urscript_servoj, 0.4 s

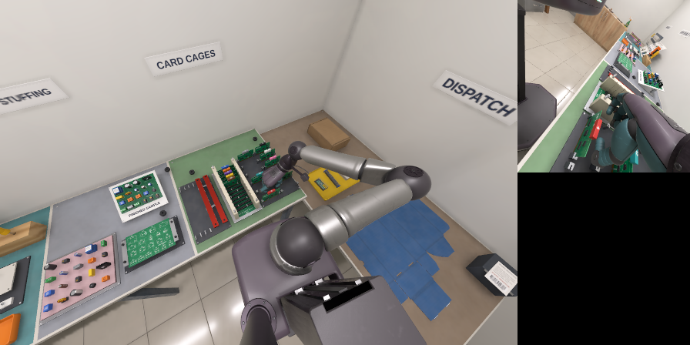R joints 85 84 74 117 -52 62 -83, 347 -59 93, 1 2 -100, -15 99 2, 30, tips 16 16 107, 16 78 107, 6 43 74, -10 41 65, -21 39 59. Torso joints 806. Base. Camera 6 127 823, 52 -19 -83, -34 -94 0
servoj([1.4807, 1.4693, 1.2870, 2.0383, -0.9120, 1.0818, -1.4505])
rq_move(176)
set_thumb([0.016, 0.016, 0.107])
set_index([0.016, 0.078, 0.107])
set_middle([0.006, 0.043, 0.074])
set_ring([-0.010, 0.041, 0.065])
set_little([-0.021, 0.039, 0.059])
set_torso([0.806])
set_base([0.000, 0.000, 0.0000])

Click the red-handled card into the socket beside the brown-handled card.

servoj([1.4854, 1.4806, 1.2711, 2.0344, -0.9266, 1.0816, -1.4585])
set_thumb([0.016, 0.015, 0.107])
set_index([0.016, 0.077, 0.107])
set_ring([-0.010, 0.040, 0.066])
set_little([-0.021, 0.040, 0.059])
set_base([0.000, 0.000, -0.0001])
